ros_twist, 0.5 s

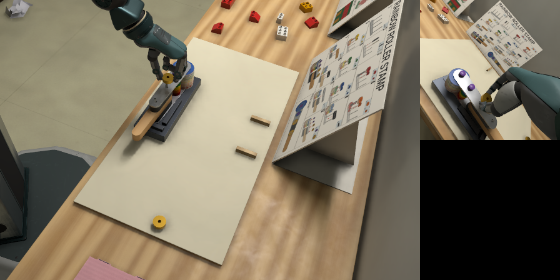R 420 -121 125, 0 0 -100, 93 -36 0, 10, tips 15 29 124, 15 64 125, 7 44 63. Base. Camera 289 -805 763, 22 59 -78, 97 -24 10

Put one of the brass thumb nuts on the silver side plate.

twist: {linear: {x: -0.004, y: 0.001, z: -0.018}, angular: {x: -0.01, y: 0.00, z: 0.00}}
gripper: {position: 0.000}
thumb: {thumb_x: 0.000, thumb_y: 0.000, thumb_z: 0.000}
index: {index_x: 0.000, index_y: 0.000, index_z: 0.000}
middle: {middle_x: 0.000, middle_y: 0.000, middle_z: 0.000}
cmd_vel: {linear: {x: 0.000, y: 0.000}, angular: {z: 0.000}}
